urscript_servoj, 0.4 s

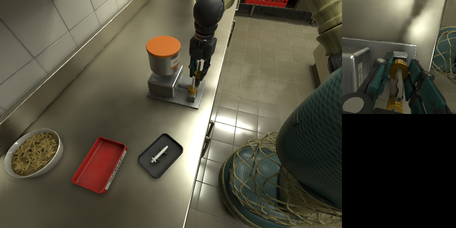R joints 129 35 65 119 117 75 -10, 591 -53 84, 0 0 -100, -99 12 0, 31. Torso joints 454. Camera 483 461 536, 24 -51 -83, -92 -39 -2
servoj([2.2534, 0.6133, 1.1340, 2.0817, 2.0501, 1.3126, -0.1660])
rq_move(185)
set_torso([0.454])

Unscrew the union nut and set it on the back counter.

servoj([2.1488, 0.6478, 1.2584, 2.0855, 1.9872, 1.4020, -0.9810])
rq_move(205)
